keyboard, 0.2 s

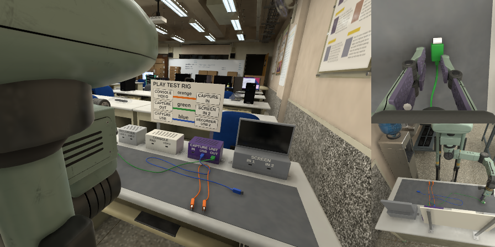R -364 406 814, 11 98 14, 60 -18 78, 24. Base. Camera 435, 1 28 96, 100 -5 0

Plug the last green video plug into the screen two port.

-
